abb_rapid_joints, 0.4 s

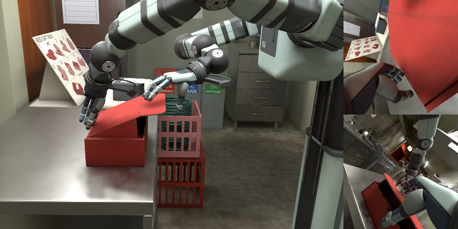R joints 68 14 94 123 43 83 -60, 425 103 986, 45 22 -86, 77 39 50, 81, tips 13 -11 103, 18 89 104, 3 89 105, -10 90 102. L joints 109 25 44 78 21 -20 -114, 617 139 943, 32 19 -93, -13 98 16, 37, tips 13 -15 105, 18 -67 105, 3 -63 105, -11 -64 102. Torso joints 776. Base. Camera 435 972 1244, -3 -95 -31, -100 3 2
T_ROB_R: MoveAbsJ [67.6,14.1,93.9,123.0,43.4,83.0,-60.0], vmax, fine, tool0;
T_ROB_R: g_MoveTo 80.6;
T_ROB_R: Set_thumb [12.7,-11.0,103.1];
T_ROB_R: Set_index [17.8,89.0,104.0];
T_ROB_R: Set_middle [3.1,89.5,105.0];
T_ROB_R: Set_ring [-10.5,90.3,102.3];
T_ROB_L: MoveAbsJ [109.3,25.0,44.2,77.5,20.7,-19.9,-113.7], vmax, fine, tool0;
T_ROB_L: g_MoveTo 37.3;
T_ROB_L: Set_thumb [12.8,-15.4,104.7];
T_ROB_L: Set_index [18.5,-67.3,105.4];
T_ROB_L: Set_middle [3.5,-63.4,105.2];
T_ROB_L: Set_ring [-10.8,-63.5,102.2];
Set_torso [775.7];
Set_base [0.0,0.0,0.0];

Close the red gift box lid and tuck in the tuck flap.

T_ROB_R: MoveAbsJ [66.6,14.0,95.3,122.6,43.8,82.7,-61.1], vmax, fine, tool0;
T_ROB_R: Set_thumb [12.8,-11.0,103.2];
T_ROB_R: Set_index [17.7,89.0,103.8];
T_ROB_R: Set_middle [3.2,90.1,104.7];
T_ROB_L: MoveAbsJ [108.8,24.6,43.9,77.1,20.7,-19.8,-113.8], vmax, fine, tool0;
T_ROB_L: g_MoveTo 38.2;
T_ROB_L: Set_thumb [12.7,-14.9,104.4];
T_ROB_L: Set_index [18.4,-68.6,105.9];
T_ROB_L: Set_middle [3.5,-63.0,105.9];
T_ROB_L: Set_ring [-10.8,-62.9,102.5];
Set_base [-0.1,0.1,0.0];
